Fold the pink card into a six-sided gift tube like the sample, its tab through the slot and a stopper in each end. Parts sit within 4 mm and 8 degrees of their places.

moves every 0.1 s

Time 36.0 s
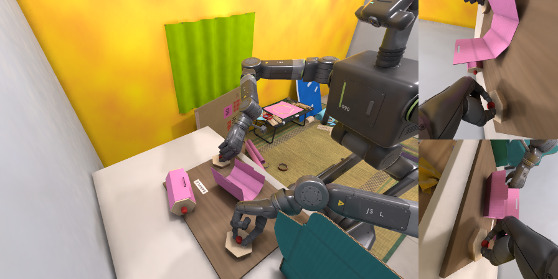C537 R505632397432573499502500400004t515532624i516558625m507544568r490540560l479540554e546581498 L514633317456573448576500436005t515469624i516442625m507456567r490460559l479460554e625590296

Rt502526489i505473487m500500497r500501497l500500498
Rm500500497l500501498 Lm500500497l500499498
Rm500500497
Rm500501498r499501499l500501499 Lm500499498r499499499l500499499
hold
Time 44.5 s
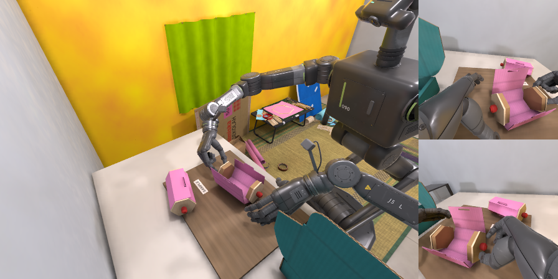C537 R502627381550569448428500430022t515521625i515572626m507543574r490540566l479539560e545593484 L534626347451572550572500570096t515533610i521375611m504374612r488374609l471380590e641611297

R495475497501500501500 L488466506490500492500i499500500m500501500
R492477496501500501500 L484468511488500490500t500491505i500504502m500502501
R490477495501500501500 L478474517486500488500t500499501i500501501m500500501
R489480494 L475485523487500489500t500496502i500504502m500502501
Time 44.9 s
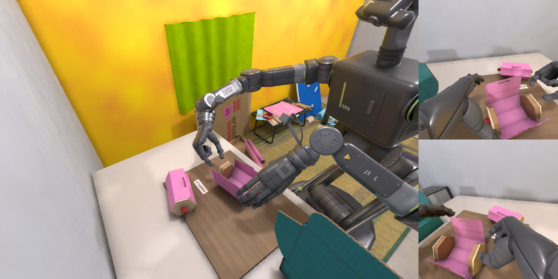C537 R499617379550570449428500430022t515521625i515572626m507543574r490540566l479539560e544587480 L526615351464585537571500570096t515527613i521377612m504375613r487375610l471381590e622603301

R488481492 L476495525490500492500t500505498i500499500m500500501e456483528
R490483488 L483504524494500495500t500502499i500500501m500501500r500502501l500501500e469490523
R494486485 L493508520497500497500t500495503i500503502m500503501
R497492487 L502509517t500497502i500504503m500504503r500504503l500502502
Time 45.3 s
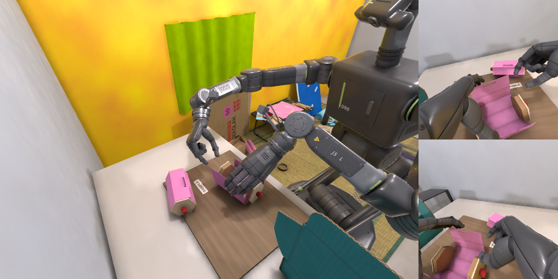C537 R495611374550570449428500430022t515521625i515572626m507543574r490540566l479539560e543583472 L520616360471591531571499570096t515526615i521379614m504378614r487377611l472383593e608599310

L509506515i500501500m500501501
L512505514t500499500i500502501r500505504l500502502
L510506510t500489505i500507504m500503501
L506510506t500486506i500509505m500505502r500505503l500503502
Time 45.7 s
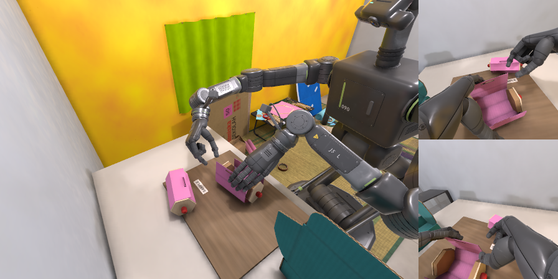C537 R495610373550570449428500430022t515521625i515572626m507543574r490540566l479539560e543583470 L524618365470590530571500570096t515520618i521385617m504380616r488382615l472386595e607601312

L501514501t500480507i500512505m500507503r500504502l500503502
L498516498500500500500t500491503i500506502m500504502l500503502
L497514496t500501499i500500501m500501501l500502502
L497510497t500507498i500497500m500500501l500502502
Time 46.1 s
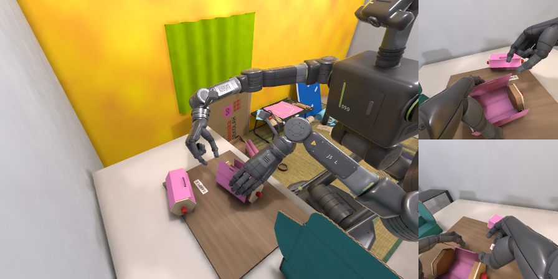C537 R494610373550570449428500430022t515521625i515572626m507543574r490540566l479539560e543583470 L523624364470591530571500570096t515509622i521391621m504385618r488385617l472389597e608604312

L499505498t500504499i500500501m500501502
Lt500498501i500504502m500503502
Lt500494501i500505502m500504502r500501500
Lt500493502i500505502m500505502
